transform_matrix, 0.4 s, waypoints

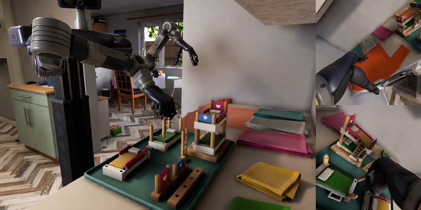R 508 -39 125, 5 0 -100, 100 1 5, 0, tips 17 35 106, 19 54 108, 6 44 65, -10 42 58, -22 41 52. L 350 454 311, 0 0 -100, -100 0 0, 96, tips 15 12 123, 21 -106 124, 4 -106 125, -13 -107 122, -28 -104 102. Base. Camera 888 -669 374, -53 81 -25, 84 54 -1
right matrix: -0.006 0.999 0.048 0.508 1.000 0.006 -0.001 -0.039 -0.001 0.048 -0.999 0.125; gripper: 0.000; thumb: 0.017 0.035 0.106; index: 0.019 0.054 0.108; middle: 0.006 0.044 0.065; ring: -0.010 0.042 0.058; little: -0.022 0.041 0.052
left matrix: 0.001 -1.000 -0.002 0.350 -1.000 -0.001 0.000 0.454 0.000 0.002 -1.000 0.311; gripper: 0.096; thumb: 0.015 0.012 0.123; index: 0.021 -0.106 0.124; middle: 0.004 -0.106 0.125; ring: -0.013 -0.107 0.122; little: -0.028 -0.104 0.102
base: 0.000 0.000 0.000

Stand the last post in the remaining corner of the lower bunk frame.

right matrix: -0.007 0.998 0.061 0.508 1.000 0.007 0.003 -0.040 0.003 0.061 -0.998 0.106; thumb: 0.018 0.038 0.104; index: 0.020 0.051 0.107; ring: -0.010 0.041 0.059; little: -0.021 0.040 0.053
left matrix: 0.001 -1.000 -0.002 0.350 -1.000 -0.001 0.001 0.454 -0.001 0.002 -1.000 0.311
